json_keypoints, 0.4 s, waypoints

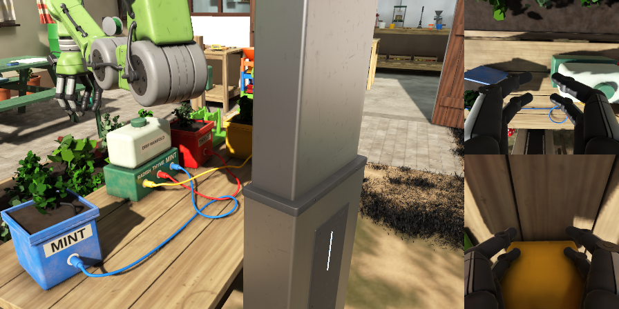R 425 -547 45, -3 15 -99, -96 -26 -1, 70, tips 19 -43 147, 18 43 146, -18 43 147, -18 -43 147. L 501 127 287, 0 0 -100, 27 -96 0, 27, tips 18 22 146, 18 -22 147, -18 -21 146, -18 22 147. Base. Camera -421 568 542, 61 -69 -38, -75 -66 -1
{"right": {"points": [429.0, -564.8, 163.5, 468.3, -535.1, 45.2, 381.5, -558.8, 44.6], "thumb": [18.5, -43.1, 146.6], "index": [18.4, 42.9, 146.4], "middle": [-18.4, 43.3, 146.7], "ring": [-18.4, -42.9, 146.9]}, "left": {"points": [501.3, 126.9, 407.1, 507.5, 104.8, 287.0, 494.7, 150.2, 287.3], "thumb": [18.4, 21.6, 146.3], "index": [18.4, -21.5, 147.0], "middle": [-18.4, -21.3, 146.2], "ring": [-18.4, 21.8, 146.6]}, "base": [0.0, 0.0, 0.000]}

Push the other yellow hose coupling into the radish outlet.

{"right": {"points": [413.7, -518.5, 160.3, 451.8, -486.3, 42.2, 364.6, -510.3, 42.1], "thumb": [18.5, -43.3, 146.6], "index": [18.4, 43.2, 146.5], "middle": [-18.4, 43.3, 146.8], "ring": [-18.4, -43.2, 146.8]}, "left": {"points": [500.3, 130.3, 407.2, 506.6, 107.5, 287.2, 493.8, 153.1, 287.3], "middle": [-18.4, -21.6, 146.1], "ring": [-18.4, 21.2, 146.5]}}
